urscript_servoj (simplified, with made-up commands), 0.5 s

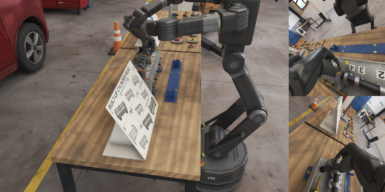R joints 90 9 -108 64 81 -107 152, 530 -142 187, 1 0 -100, -16 -99 0, 1, tips 16 35 124, 16 58 126, 7 45 62, -10 43 56, -22 42 50. L joints 83 18 -95 64 125 -85 -99, 462 50 188, 0 -1 -100, 76 65 -1, 1, tips 15 -35 125, 16 -58 125, 6 -45 62, -11 -43 56, -22 -42 51. Torso joints 390. Base. Camera 191 1529 860, 17 -82 -55, -98 -19 -1
right: servoj([1.5703, 0.1625, -1.8845, 1.1090, 1.4103, -1.8613, 2.6614])
right: rq_move(252)
right: set_thumb([0.016, 0.035, 0.124])
right: set_index([0.016, 0.058, 0.126])
right: set_middle([0.007, 0.045, 0.062])
right: set_ring([-0.010, 0.043, 0.056])
right: set_little([-0.022, 0.042, 0.050])
left: servoj([1.4545, 0.3222, -1.6563, 1.1095, 2.1793, -1.4793, -1.7239])
left: rq_move(252)
left: set_thumb([0.015, -0.035, 0.125])
left: set_index([0.016, -0.058, 0.125])
left: set_middle([0.006, -0.045, 0.062])
left: set_ring([-0.011, -0.043, 0.056])
left: set_little([-0.022, -0.042, 0.051])
set_torso([0.390])
set_base([0.000, 0.000, 0.0000])

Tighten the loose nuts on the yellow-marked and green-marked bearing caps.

right: servoj([1.6165, 0.2514, -1.9291, 1.3476, 1.2707, -1.7329, 2.4510])
right: rq_move(249)
right: set_thumb([0.016, 0.034, 0.124])
right: set_index([0.016, 0.059, 0.126])
right: set_ring([-0.011, 0.043, 0.055])
left: servoj([1.4581, 0.4625, -1.6682, 1.3158, 2.1478, -1.1954, -1.3554])
left: rq_move(249)
left: set_thumb([0.015, -0.034, 0.125])
left: set_index([0.016, -0.059, 0.125])
left: set_ring([-0.011, -0.043, 0.055])
left: set_little([-0.022, -0.041, 0.051])
